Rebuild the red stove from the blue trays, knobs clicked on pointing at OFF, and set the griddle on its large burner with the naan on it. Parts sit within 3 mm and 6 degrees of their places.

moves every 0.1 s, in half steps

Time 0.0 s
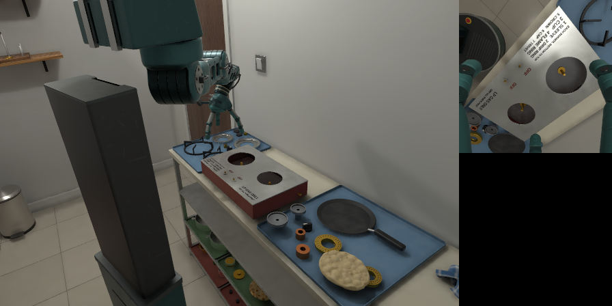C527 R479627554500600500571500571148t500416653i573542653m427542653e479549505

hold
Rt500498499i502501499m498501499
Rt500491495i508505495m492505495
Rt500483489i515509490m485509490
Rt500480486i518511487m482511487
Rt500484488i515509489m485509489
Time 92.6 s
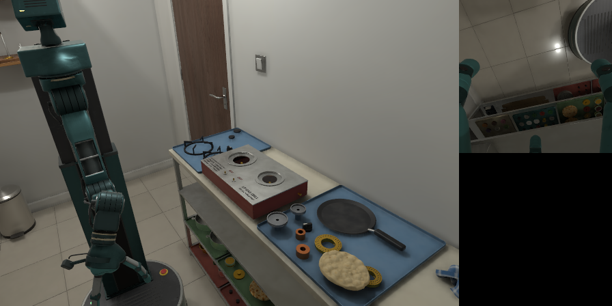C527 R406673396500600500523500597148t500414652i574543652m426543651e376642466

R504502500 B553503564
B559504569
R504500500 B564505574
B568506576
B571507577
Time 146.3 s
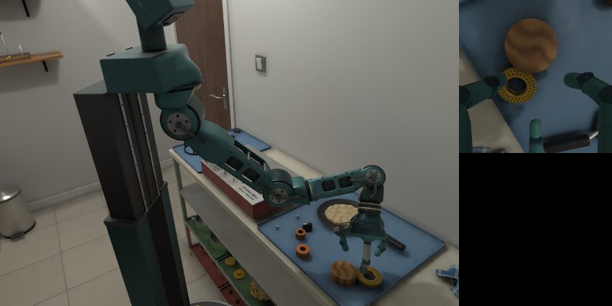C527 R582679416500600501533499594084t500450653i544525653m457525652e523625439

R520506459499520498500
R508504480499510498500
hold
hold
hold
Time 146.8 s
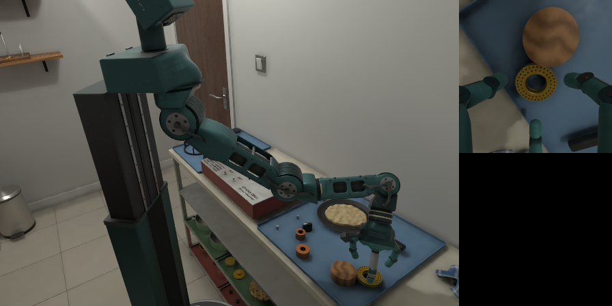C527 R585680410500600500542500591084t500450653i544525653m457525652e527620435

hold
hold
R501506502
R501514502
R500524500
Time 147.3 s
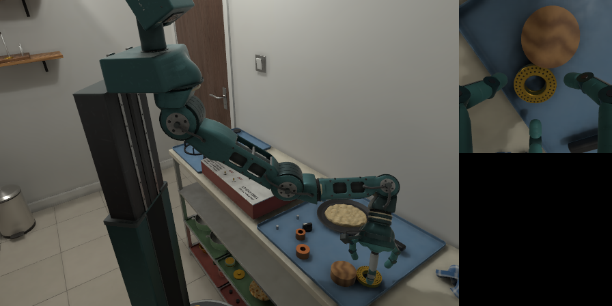C527 R585682410500600500542500591084t500450653i544525653m457525652e527619435

R500530500
R500534500
R502530499
R500522500
R500514500
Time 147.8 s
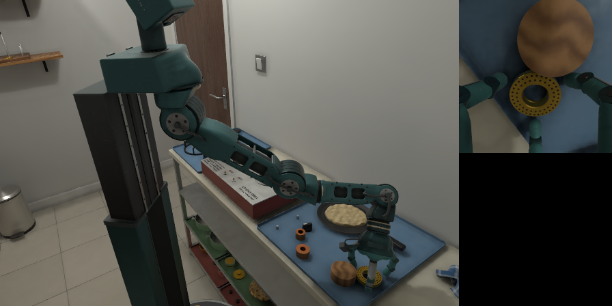C527 R585689410500600500542500591084t500450653i544525653m457525652e528618435

hold
hold
R500500500
Rt500505500i496498500m504498500
hold
Rt500505500i496497500m504498500
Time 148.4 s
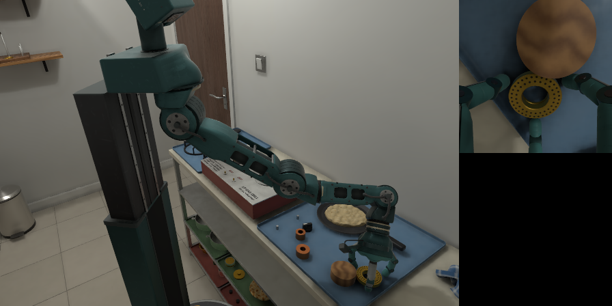C527 R585690410500600500542500591077t500454653i541524653m459523652e528617435

Rt500505500i496497500m504498500
Rt500505500i496497500m504498500
Rt500506500i495497500m504498500
Rt500502500i495497500m504498500
Rt500500499i500500499m504498500
Rt500502499i499499499m501500500
Rt500509498i491495498m507496498
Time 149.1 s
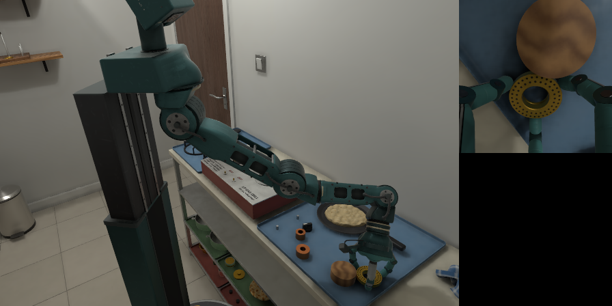C527 R585690410500600500542500591066t500459652i537521652m465520652e528617435

Rt500515497i483490496m514492496
Rt500518495i478487493m520489493
Rm519489494
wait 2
R500490500
R500480500
R500460500
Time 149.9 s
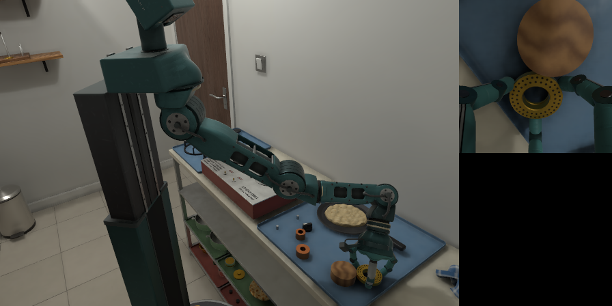C527 R585688410500600500542500591063t500461652i536521652m466520652e528618435

R498442505500498500500
R495436521500490500500
R492442542500482500500
R486460567501470502500
R480474590501460502500
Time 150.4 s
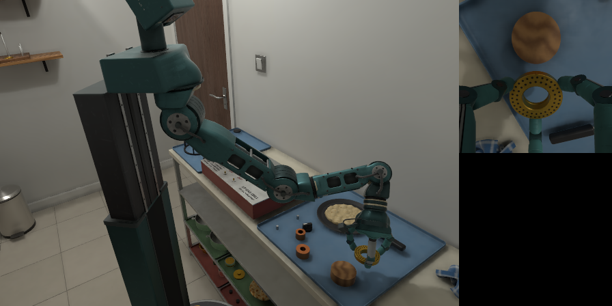C527 R583674419500600500530500595063t500461652i536521652m466520652e523625440

R475484602500456500500
R471486604500452500500
R466486602500450500500
R463486601500450500500
R460486600501450502500
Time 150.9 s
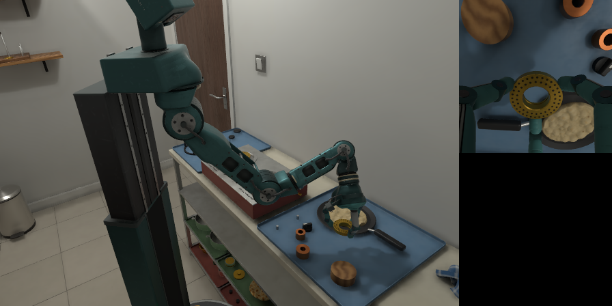C527 R575670446500600500487500599063t500461652i536521652m466520652e512636454

R458486599501448502500
R455486598503446501500
R452484597502444499500
R452484596500444500500
R449484595501442502500
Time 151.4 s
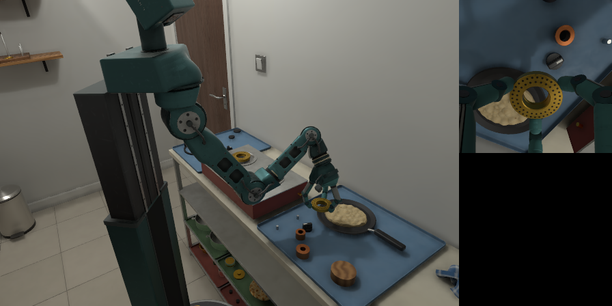C527 R563666472500600500440500580063t500461652i536521652m466520652e500642463

R448484593501442502500
R448484593501440502500
R446484594501442502500
R446482594503446501500
R444484590502454499500
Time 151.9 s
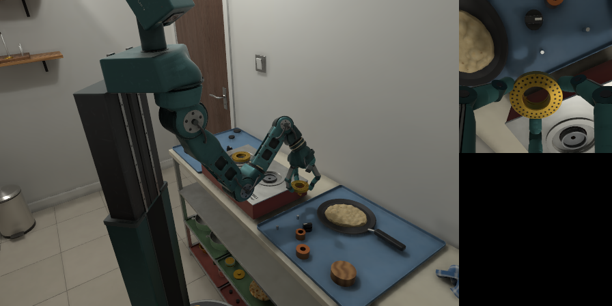C527 R549662497499600499408499539063t500461652i536521652m466520652e491644471

R442488589500460500500
R440494590501466502500i479487493m519490494
R439498588501470502500i479487493m519490494
R440508581503474501500i480487493m519490494
R444516571502476499500i480487493m519490494
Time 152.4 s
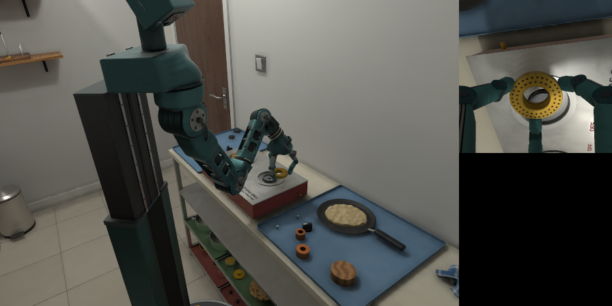C527 R533661520499600499400499509063t500461652i536521652m466520652e484643479

R458518550500482500500i480487493m519490494
R473514531501488502500i480486493m519490494
R487508515i480486493m519490494
Ri480486493m519490494
Ri480486493m519490494
